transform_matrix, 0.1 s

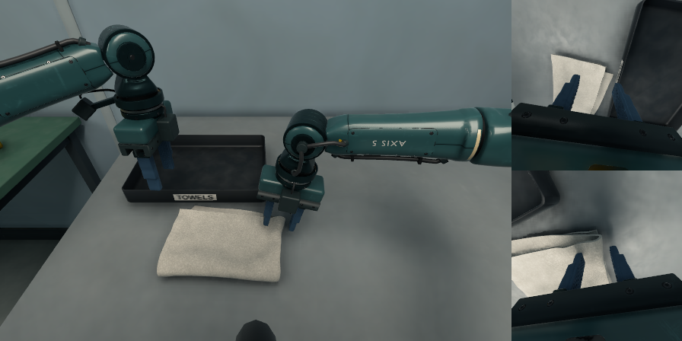R 440 -49 843, 0 13 -99, -16 -98 -13, 42. L 471 176 946, -6 -1 -100, 99 -8 -6, 54. Base. Head 0 40. Camera 114 0 1252, 77 0 -64, 0 -100 0
right matrix: 0.988 -0.157 -0.003 0.440 -0.156 -0.979 0.133 -0.049 -0.023 -0.131 -0.991 0.843; gripper: 0.042
left matrix: 0.084 0.995 -0.060 0.471 0.996 -0.084 -0.009 0.176 -0.014 -0.059 -0.998 0.946; gripper: 0.054
base: 0.000 0.000 0.000
head: 0.000 0.699

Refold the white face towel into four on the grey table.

right matrix: 0.987 -0.158 -0.003 0.439 -0.156 -0.979 0.128 -0.049 -0.023 -0.126 -0.992 0.833
